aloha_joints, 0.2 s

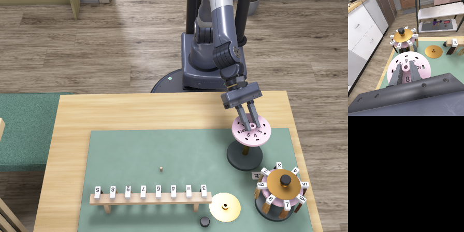R joints -1 18 87 41 29 128, 626 86 189, 74 34 -58, 42 -91 0, 21. Torso joints 268. Base. Camera 1304 -160 1144, -60 1 -80, 1 100 0
[-0.024, 0.318, 1.522, 0.724, 0.508, 2.235, 0.19, 0.268, 0.000, 0.000, 0.000]

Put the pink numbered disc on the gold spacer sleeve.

[-0.025, 0.324, 1.530, 0.741, 0.497, 2.216, 0.14, 0.268, 0.000, 0.000, 0.000]
